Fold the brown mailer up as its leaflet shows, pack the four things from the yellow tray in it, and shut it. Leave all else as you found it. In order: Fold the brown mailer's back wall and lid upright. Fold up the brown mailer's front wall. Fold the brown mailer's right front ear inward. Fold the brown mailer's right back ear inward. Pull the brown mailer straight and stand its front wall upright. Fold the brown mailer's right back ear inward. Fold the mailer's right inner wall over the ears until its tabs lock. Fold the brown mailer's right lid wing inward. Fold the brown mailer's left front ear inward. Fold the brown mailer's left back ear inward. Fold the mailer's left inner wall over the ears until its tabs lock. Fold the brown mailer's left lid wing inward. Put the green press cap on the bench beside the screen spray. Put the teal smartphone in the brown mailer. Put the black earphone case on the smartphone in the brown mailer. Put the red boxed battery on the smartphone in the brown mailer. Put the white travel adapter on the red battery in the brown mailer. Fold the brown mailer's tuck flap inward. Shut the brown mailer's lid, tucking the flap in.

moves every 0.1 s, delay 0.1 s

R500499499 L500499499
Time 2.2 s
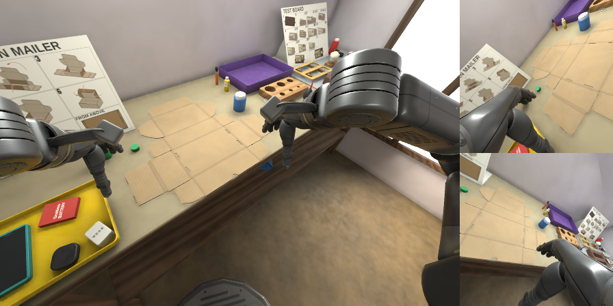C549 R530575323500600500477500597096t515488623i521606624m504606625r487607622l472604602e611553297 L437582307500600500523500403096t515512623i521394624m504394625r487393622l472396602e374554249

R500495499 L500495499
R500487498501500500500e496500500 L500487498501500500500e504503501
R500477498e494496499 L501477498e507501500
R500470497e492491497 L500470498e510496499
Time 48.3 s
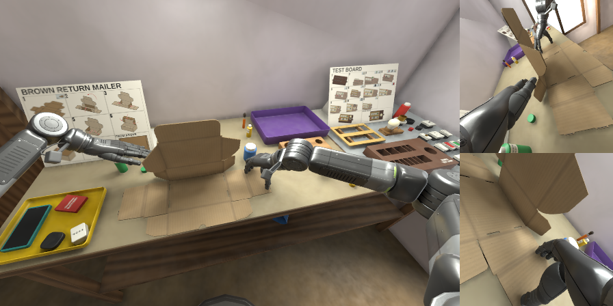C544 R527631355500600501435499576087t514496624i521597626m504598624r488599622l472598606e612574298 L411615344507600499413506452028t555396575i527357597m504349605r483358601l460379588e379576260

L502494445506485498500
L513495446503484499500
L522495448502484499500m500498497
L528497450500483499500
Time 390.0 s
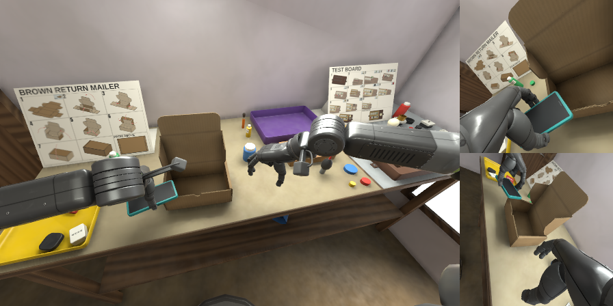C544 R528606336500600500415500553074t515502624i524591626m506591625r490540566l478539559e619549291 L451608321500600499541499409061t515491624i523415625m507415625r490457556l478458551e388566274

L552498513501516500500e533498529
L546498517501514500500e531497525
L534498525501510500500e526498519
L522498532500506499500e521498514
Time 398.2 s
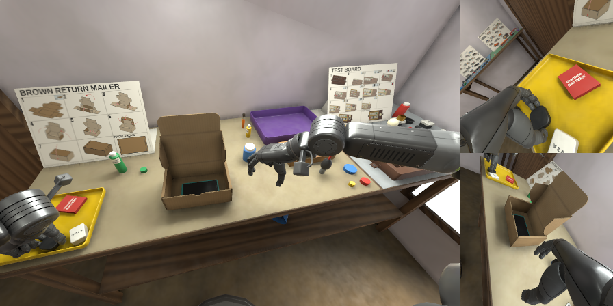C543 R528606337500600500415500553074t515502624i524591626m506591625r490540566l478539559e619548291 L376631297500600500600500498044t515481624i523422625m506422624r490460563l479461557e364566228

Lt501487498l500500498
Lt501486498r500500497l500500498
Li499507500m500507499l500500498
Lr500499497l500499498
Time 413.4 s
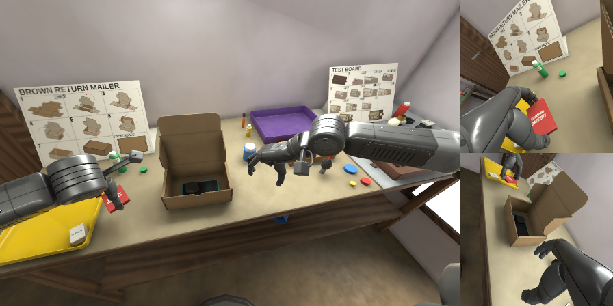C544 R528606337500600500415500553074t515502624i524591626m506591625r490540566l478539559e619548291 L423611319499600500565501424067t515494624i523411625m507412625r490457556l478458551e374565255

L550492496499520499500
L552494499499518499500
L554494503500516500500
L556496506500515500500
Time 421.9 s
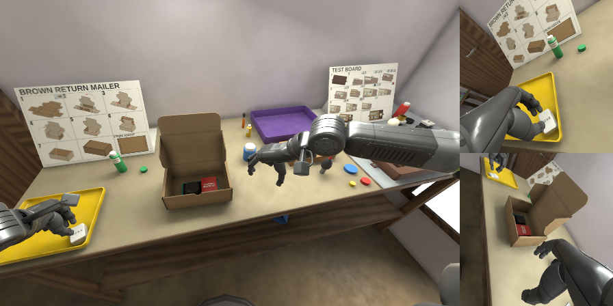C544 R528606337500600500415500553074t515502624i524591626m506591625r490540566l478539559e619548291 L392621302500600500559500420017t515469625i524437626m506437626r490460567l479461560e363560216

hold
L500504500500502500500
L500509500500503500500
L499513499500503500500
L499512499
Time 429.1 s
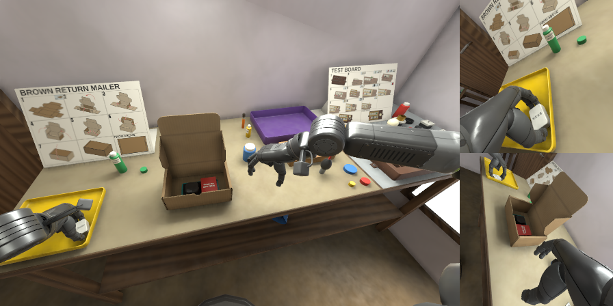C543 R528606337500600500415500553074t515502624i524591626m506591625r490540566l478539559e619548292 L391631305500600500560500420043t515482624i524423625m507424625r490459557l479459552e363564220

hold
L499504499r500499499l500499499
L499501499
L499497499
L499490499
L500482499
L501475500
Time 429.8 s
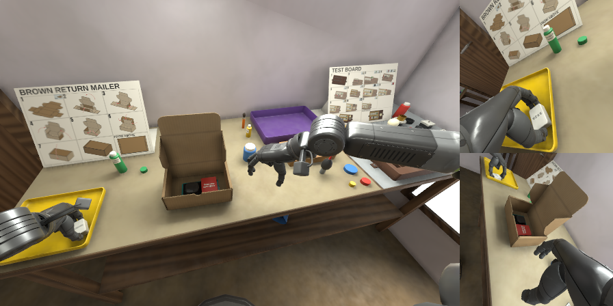C544 R529606337500600500415500553074t515502624i524591626m506591625r490540566l478539559e619548291 L391629304500600499560500420043t515482624i524423625m507424625r490458556l478458551e364563220

L501473500
L501481500
hold
hold
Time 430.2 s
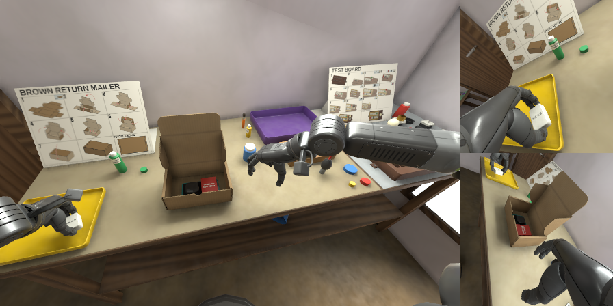C544 R528606337500600500415500553074t515502624i524591626m506591625r490540566l478539559e619548291 L391621305500600500560500420043t515482624i524423625m507424625r490458556l478458551e363561218

hold
hold
L519491505500504500500
L539483511500508500500
L553480516500512500500
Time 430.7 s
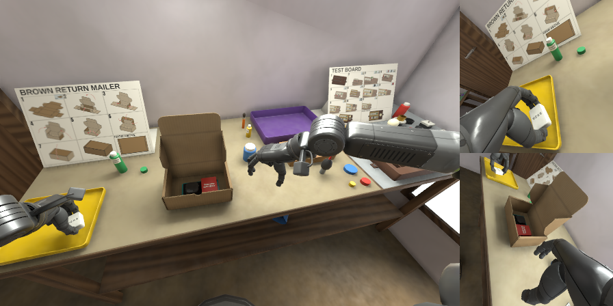C543 R529606337500600500415500553074t515502624i524591626m506591625r490540566l478539559e620548291 L398619307500600500556500417043t515482624i524423625m507424625r490458556l478458551e364562223

L554483517500512500500e507502544
L555487516500512500500
L555487516500512500500
L555488515500512500500
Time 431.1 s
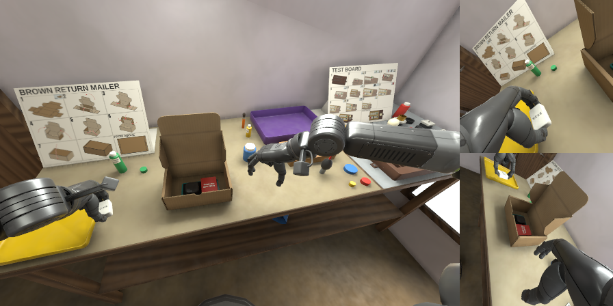C544 R528606337500600500415500553074t515502624i524591626m506591625r490540566l478539559e619548291 L416614312500600500544500410043t515482624i524423625m507424625r490458556l478458551e366562235

L554487515500512500500
L556489514500510500500e523501550
L556491513500509499500e529500550
L557495512500507499500e532501549
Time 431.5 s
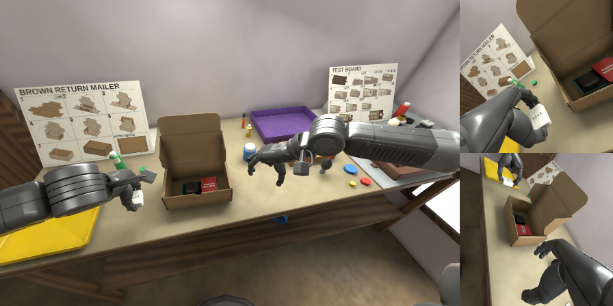C544 R528606337500600500415500553074t515502624i524591626m506591625r490540566l478539559e619548291 L439609318500600500529500404043t515482624i524423625m507424625r490458556l478458551e376564259

L557496511500506500500e536503548
L557497510500505500500e540503546
L556497510501505500500e543503542
L554498511501504499500e543502537
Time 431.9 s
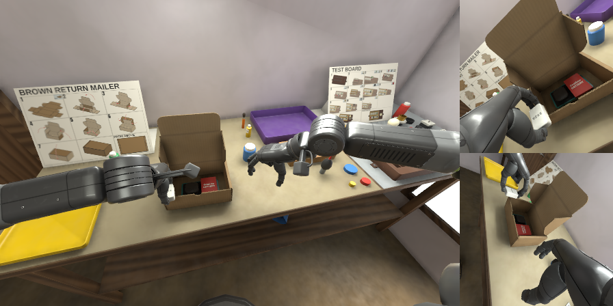C544 R528606337500600500415500553074t515502624i524591626m506591625r490540566l478539559e619548291 L459608322500600499523499403043t515482624i524423625m507424625r490458556l478458551e386565273

L549498514501503500500e542501532
L541498521500503500500e538499526
L532498528
L522500533
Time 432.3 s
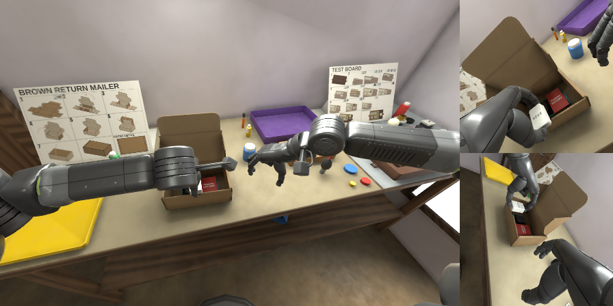C544 R528606336500600500415500553074t515502624i524591626m506591625r490540566l478539559e619548291 L478608331499600499518500402043t515482624i524423625m507424625r490458556l478458551e405565287

L515503534
L509509529
L504516522
L501524513
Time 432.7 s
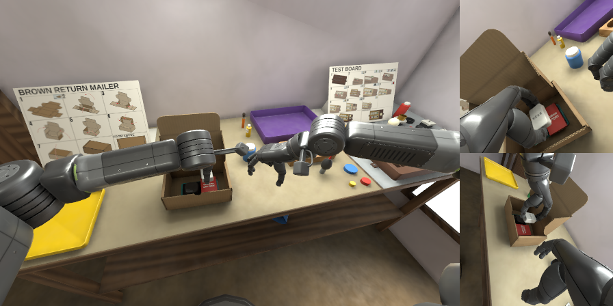C544 R528606336500600500415500553074t515502624i524591626m506591625r490540566l478539559e619548291 L483611342499600499518499402043t515482624i524423625m507424625r490458556l478458551e412566290

L499529506e502513498
L499530501
L499526499
L499521499
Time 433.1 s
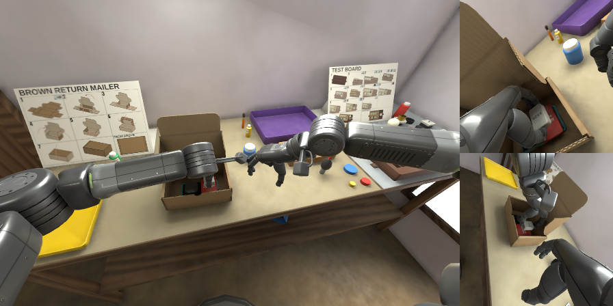C544 R528606336500600500415500553074t515502624i524591626m506591625r490540566l478539559e619548291 L483621345500600500518500402043t515482624i524423625m507424625r490458556l478458551e413570290

L499515499
L499508499
hold
hold
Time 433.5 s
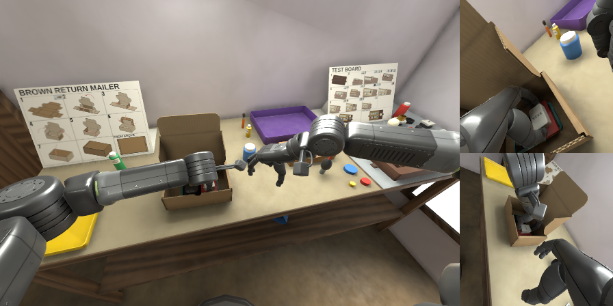C544 R528606337500600500415500553074t515502624i524591626m506591625r490540566l478539559e619548291 L483627345500600500518500402044t515482624i524423625m507424625r490458556l478458551e413574289

Lt500492499i500503500m500505499
Lt500501500i500501500m500501500
Li500499500m500499500
Lt500501500i500498500m500498500
Lt500501500i500497500m500497500
Lt500502500i500496500m500497500
Lt500506500i500494500m500494500r500500503l500500502
Lt500507500i500494500m500494500r500501504l500501503
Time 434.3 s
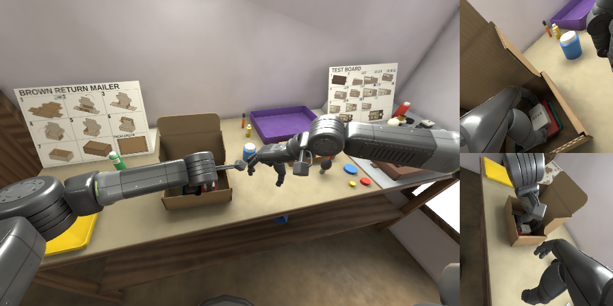C544 R528606337500600500415500553074t515502624i524591626m506591625r490540566l478539559e619548291 L483627345500600500518500402048t515484624i524421625m507421625r490458556l478458551e413574289

Lt500507500m499494500r500503505l501502506
Lt500503500i500501500m499496501r500501506
Lt500499500l500500503
Lr500499503l500500502
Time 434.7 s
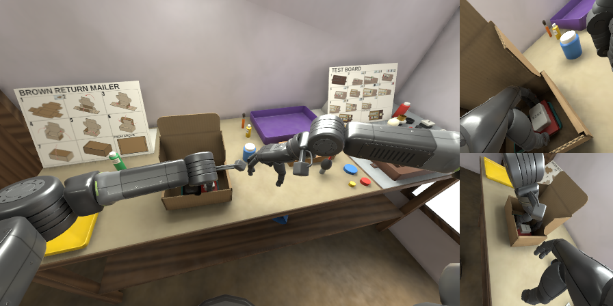C544 R528606337500600500415500553074t515502624i524591626m506591625r490540566l478539559e619548291 L482627345500600500518500402060t515491624i524415625m506416625r490460562l479460556e413574289

R496499498501498499500t500501500m500499500 Lm500501500r500500502l500500502
R491500498503494499500t500508500i499497500m500496500r500500499 Lm500502500
R486501497504490499500t500502500i500499500m500498500r500500501 L499488499m500503500r500500501
R484501498505489499500t500503500i500496500m500497500 L499470499r500500501l500501501
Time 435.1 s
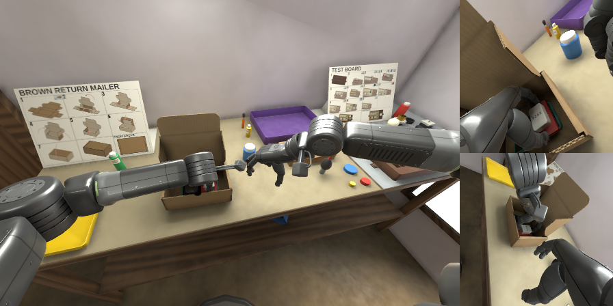C544 R527607336501600501414500550072t515504624i524591626m506590625r490540566l478539559e618547292 L482627344500600500518500402059t515489624i524417625m506415625r490460565l479460559e413574289

R483500497505489499500t500503500i500496500m500496500r500500501 L496455497t500497500i500502500e494476503
R483501497505489499500 L489453493t500499500i500501500m500501500e488474500
R483501497505489499500t500504500i500496500m500495500 L479456488t500498500e479476494
R484501498505489499500t500504500i500496500m500496500 L469458484t500492500i500504500m500505499r500500499l501500499e471479488
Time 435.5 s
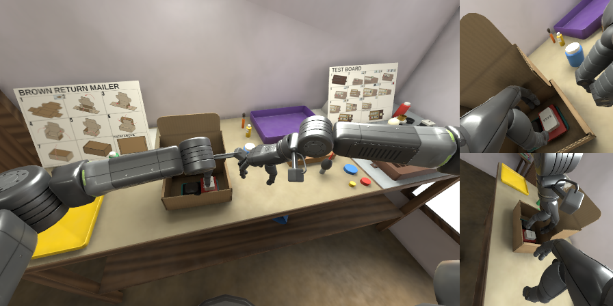C544 R520607336501600508406498535062t515509624i524586626m506585625r490540566l478539559e613547297 L480612343500600500518500402055t515488624i524418625m506417626r490460566l478461560e409565289

R484501497505489499500t500504500i500496500m500495500 L465457484t500498500i500502500m500503500r499500500l501500500e469478485
R484502497505489499500t500504500i500496500m500496500 L468455486501500500500t500495500i500503500m500503499r500500499e472477485
R484501497505489499500t500504500i500495500m500495500 L475450493503500501500t501486498i499508499m500507499r500500498l500499498e481475489
R484501498505489499500t500504500i500495500m500496500 L483445499505500501500t500498500i500504500m500504500r500500501l500499500e488473493
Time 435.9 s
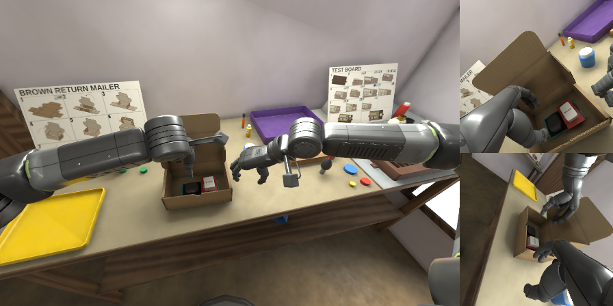C544 R514609336501599515402498521053t515513624i524581626m506580625r490540566l478539559e610547301 L468595338500600501518501402047t515483624i524421625m506421625r490460566l479461559e398557284

R485501498505489499500t500504500i500495500m500495500 L489442505506500501500t500493499i500504500m500504500r500500499e496471497
R484502497505489499500t500504500i500495500m500496500 L491440507506500501500t499503501i501500501m501500501r500500501l500500501e500470498
R485501497505489499500t500504500i500494500m500495500 L493451506504500501500t500496500i500502500m500502500e500477498
R484501497505488499500t500504500 L496472502t501485497i499508499m500508498r500500498l500500498e501486499
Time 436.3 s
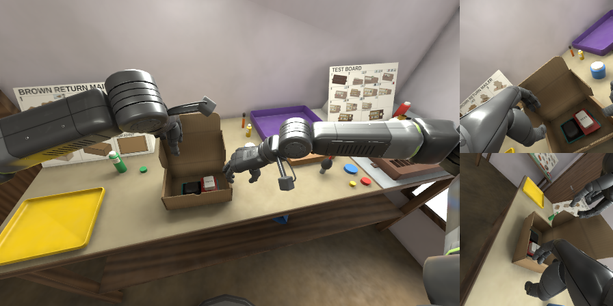C544 R509609335500598522400499506042t515518624i524575626m506574625r490540566l478539559e605546305 L464573340498600509518509402036t515477624i524426625m506426625r490460565l479460559e397546282

R485502498505489499500t500504500i500495500m500495500 L499492499501500500500t500502500i500501500m500502500r500500501l500501500
R485503498505489499500t500504500 Lr500500501
R488507501504490500500t500504500i500496500m500496500 Ll500500501
R491514504502490500500t500505500
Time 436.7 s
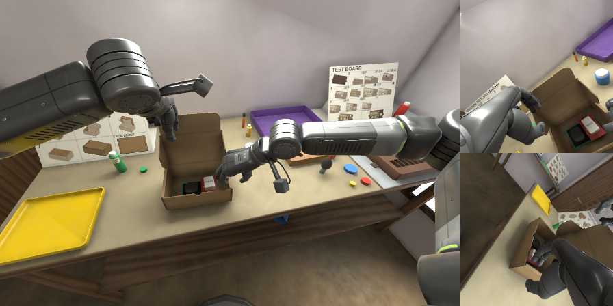C544 R504610335498596527400500493033t515522625i524570626m506570625r490540566l478539559e602546308 L463569340498599510518510402031t515474623i524429625m506429625r490460566l478461559e397544282

R495518506501492500500t500505500i500496500m500496500
R498515506501495500500t500505500
R499510505t500509498i500494499m500495499r500500499 L499499499
R499505502500499500500t499502500i500497500m500498500
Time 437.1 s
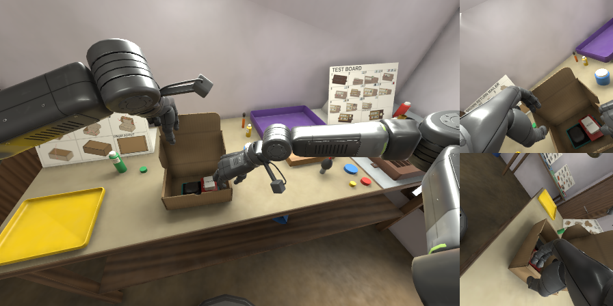C544 R501616337495596529402500482023t516528625i524565626m506565625r490540566l478539559e599550310 L463569340498599510518510402036t515479624i524427625m506428625r490460566l478461559e397544282

R499503501t499504500i500495500m500496500
R500501500m500496501
R500501500t500504500i500495500m500496500e498498501
R500501500t500504500m500496500
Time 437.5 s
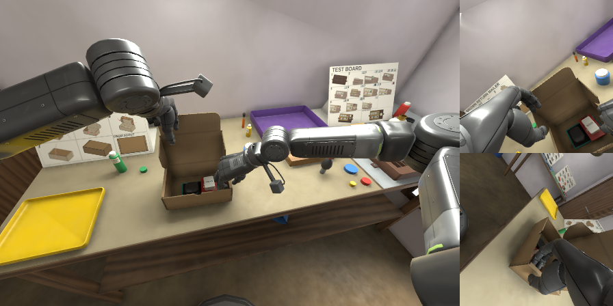C544 R501618338495596528402500481014t515532624i524561626m506561625r490540566l478539559e598551311 L463569340498599510518510402036t515479624i524427625m506428625r490460566l478461559e397544282

R499501499t500504500i500494500m500495500
R499501499t500504500i500499500m500495500
R500501499t500501499i500498499m500499499
Rt502515495i498493497m500495497r500500499l501500499
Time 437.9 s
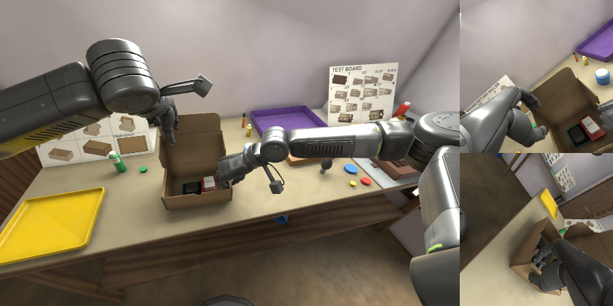C544 R501618338495596529402500481007t515535625i524557626m506557626r490540566l478539559e598550311 L463569340498599510518510402036t515479624i524427625m506428625r490460566l478461559e397544282

R500501499t504527488i497486494m499489493r500500497l501500497
Rt505534483i496482492m499485491
Rm499485492r500500497
Rt505532484r500500497l500500498
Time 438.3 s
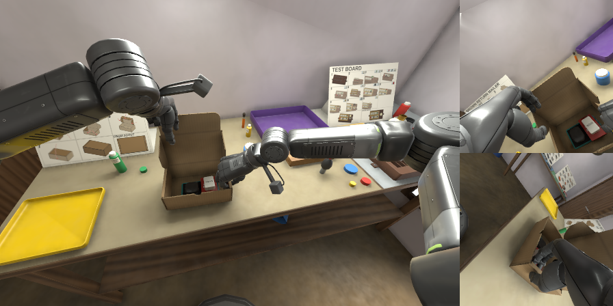C544 R501619338495596529402500481004t515537624i523556625m506556624r490540563l479539557e598550311 L463569341498599510518510402036t515479624i524427625m506428625r490460566l478461559e397544282

Rl501500498
Rr500500497l501501498
Rr500500497l500501498
hold
Rr500501498l500500498 L498499498
hold
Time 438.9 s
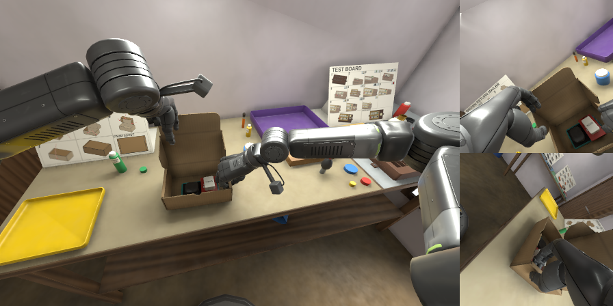C544 R501619338495596528402500481004t514538624i521556625m506556624r490540558l479540553e598550311 L463569340498599510518510402036t515479624i524427625m506428625r490460566l478461559e397544282

Rr500501499l500501498
hold
Rt505531484r499501499
L499497501t500498500i500502500m500502500
L498486510501500501500t500495500i500503500r500500499
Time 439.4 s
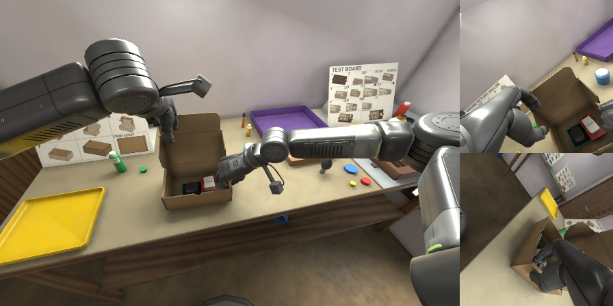C544 R501619338495596528402500481004t514538623i521556625m507556624r490541557l478541551e598550311 L463569340498599510518510402036t515479624i524427625m506428625r490460566l478461559e397545282

Rr500501499l500501500 L496475521502500501500t500498500i500502500r499500500
L494474531504500501500t500498500i500501500r499500500
L493482535505500500500t500493499i499504499m500504499r500500498l501500499
L493494532506500501500t500497500i500504500m500504500r501500500l501500500
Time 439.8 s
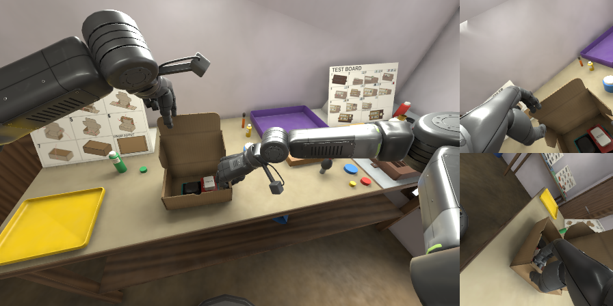C544 R501619338495596529402500481004t514538623i521556625m507556624r490542556l478542551e598550311 L461562349497599513518513403031t515476624i524430625m506430625r489460566l478461559e399541283

L494503526505500501500t500497500i500503500m500502500
L496511515t500502501i500500501r500500501l500500501
L498516506502500500500t500498500i500505500m500504500
L499518501t500497500e497507499
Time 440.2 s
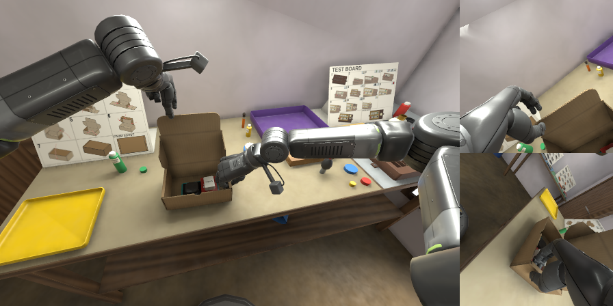C544 R501619338495596528402500481004t514538623i521556625m507556624r490542556l478542551e598550311 L460564359496598517518518403025t515473624i523433626m506433625r490460566l479461559e402543285

L499518499t500496500
L499511499t500497500m500501500
Lt500491498i499504499m500503499r500500498l500500498
Lt500501500i500501500m500500501r500500501l501500500
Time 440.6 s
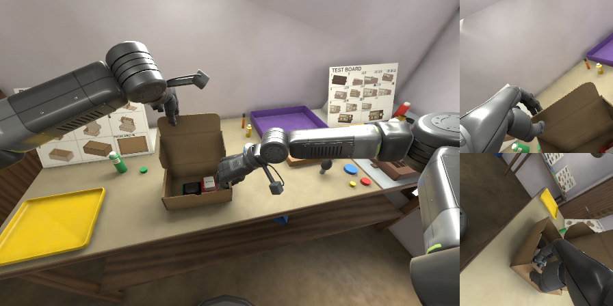C544 R501619338495596529402500481004t514538623i521556625m507556624r490542556l478542551e598551311 L460570359496598518518519403016t515469624i524438625m506437625r490460566l478461559e400546284

Lt500495499i500503499m500503499r500500499l501500499
Lt500503502i501500501m500501501r500500501l500500501
Rt504531485r500501500 Lt500498501i500503500m500505500l500500501
Lt500498501i500503501
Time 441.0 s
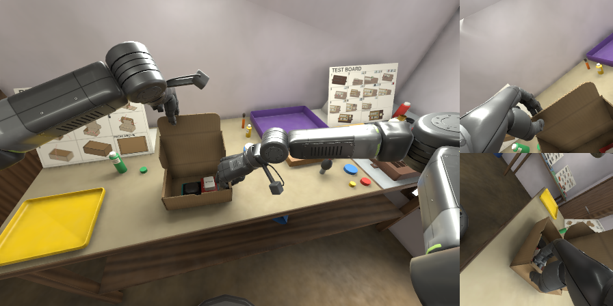C544 R501619338495596528402500481004t514538623i521556625m507556624r490542556l478542551e598551311 L460570359496598518518519403011t515466624i524441625m506440625r490460566l479461559e400546284

Lt500495500i500505500m500505500
Lt500495500i500505500m500505500
Lt500495500i500506500m500505500
Lt500495500i500505500m500505500
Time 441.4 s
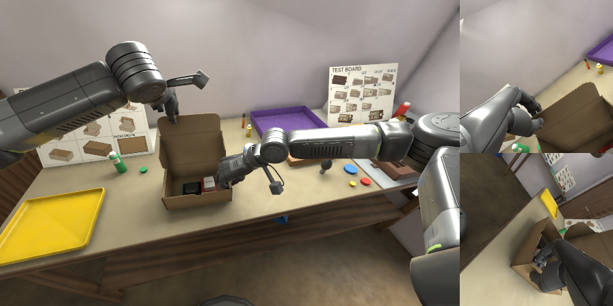C544 R501619338495596528402500481004t514538623i521556625m507556624r490543556l478542551e598551311 L460570359496598519518519403002t515462625i524445626m506445625r490460566l479461560e400546284

Lt500494498i499503499m500502499
Lt501486494i498506496m499505496r500500497l500500497
Lt502479490i497509495m499508494l501500497
Lt502480491m499508495r500500497
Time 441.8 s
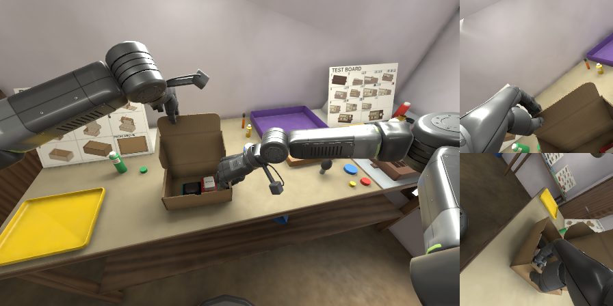C544 R501619338495596528402500481004t514538623i521556625m507556624r490543556l478542551e598551311 L460570359496598518518519403000t515460624i523447625m506446625r490460564l479461557e400546284

L500498497502500500500t502481492i498510496m500509496r500500497l501499498
L501499490508500501500r500500497l501500498
L502500483515500503500l500500498
L503502479520500504500r500500497l500500498
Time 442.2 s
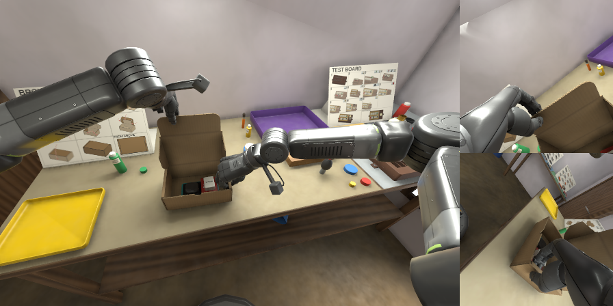C544 R501619338495596528402500481004t514538623i521556625m507556624r490543556l478542551e598551311 L460570357495597524518525405000t515459624i524447625m507446625r490460561l479460555e399547284

L503505479522500504500
L503507480521500504500r500499497l500499498
L503511480521500504500
L503516481519500504500
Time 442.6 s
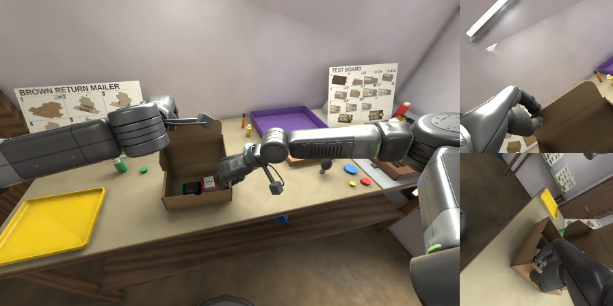C544 R501619339495596529402500481004t514538623i521556625m507556624r490543556l478542551e598551311 L461571351490586551516552416000t515459624i524446625m507446625r490460558l479460553e395551281

L503522482517500503500t502483493m498510495r500499499l500499498e498519498
L502527484512500502500
L501531488508500502500t502489496i497510497m499509496
L500530493501500501500t501498500i499504499m500504499l500500501
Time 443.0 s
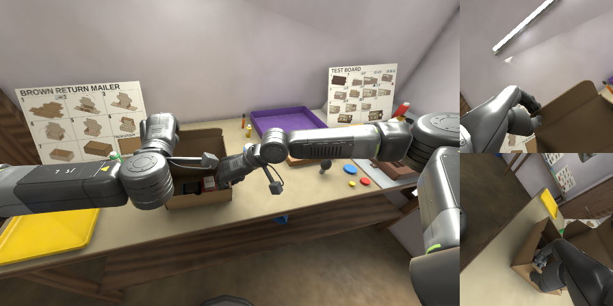C543 R501619339495596529402500481004t514538623i521556625m506556624r490543556l478542551e598551312 L462576345488570570513571431000t515457623i524445626m506444626r490459557l478459551e393559280

L500524497497500501500t500501500i500500499m501500500r500501501
L500515498494500500500t500500499i501498500m501498500
L500513498493500500500t500496499i500501500m500501500l500501501
L500511499491500499500t500496499i500501500m500502500
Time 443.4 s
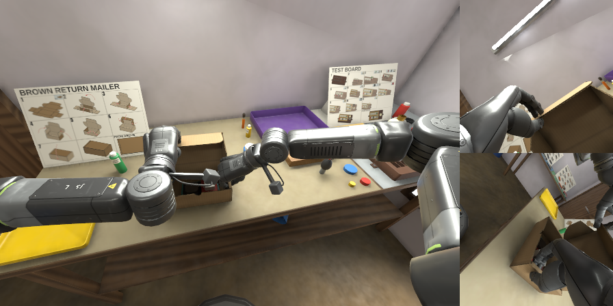C544 R501619339495596529402500481004t514538623i521556625m506556624r490543556l478542551e598551311 L462582343488572568513569429007t515464625i525443626m508441626r490460558l478459552e393562280

Rt504531485i499484493 L500511499489500498500t500498498i500498499m500500499
L500511499487500498500t500504498i500491499m500494498r500500502l501501502e500496501
L500512499486500498500t500497498i499497499m499501498r500500503l501501504e500495501
Ri498486494 L500510499485500498500t500502499i499494499m499498499r500500504
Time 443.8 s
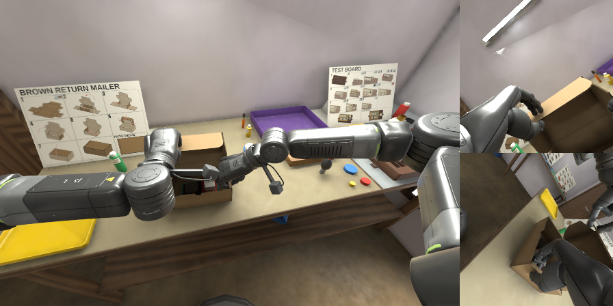C544 R501619339495596529402500481004t514537624i523556625m507556624r490543556l478542551e598551311 L463585342489580559515560422017t515468624i525438625m508435625r490460559l478460554e393561280

L499508499485500498500t500504499i498494499m498499499r500500504l500500504
L499503499484500498500t501510499i498488499m498494499r500500504
L499498499484500497500t500507500i500496501m499496500r500500502
L499490498484500497500t500508501i501494501m499492500r500500502l500500501
